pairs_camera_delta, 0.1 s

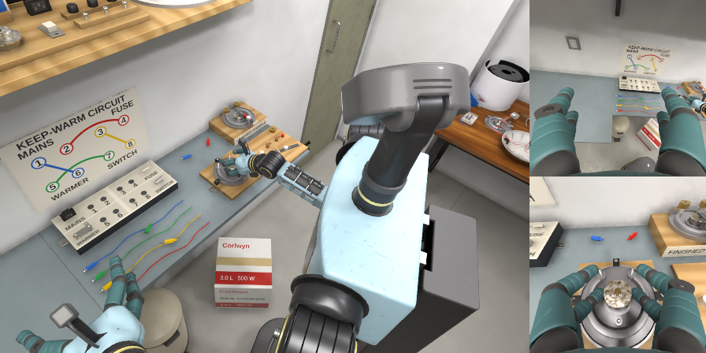R -120 -55 1247, -65 -9 76, 69 -50 53, 49, tips 19 -33 131, 19 33 131, -19 27 130, -19 -27 130. L -246 177 474, -66 -20 73, 67 -60 44, 112, tips 19 66 131, 19 -66 131, -19 -66 131, -19 66 131. Base. Camera 976, 8 -66 -75

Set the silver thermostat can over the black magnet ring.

R: position x=+0 y=+3 z=+3 rotation rx=-0.1 ry=-0.1 rz=+0.1 thumb thumb_x=+0 thumb_y=+0 thumb_z=+0 index index_x=+0 index_y=+0 index_z=+0 middle middle_x=+0 middle_y=-4 middle_z=-1 ring ring_x=+0 ring_y=+5 ring_z=-1 | L: position x=+0 y=+0 z=+0 rotation rx=+0.0 ry=-0.1 rz=+0.0 | base forward=+0 left=+0 turn_left=+0.0
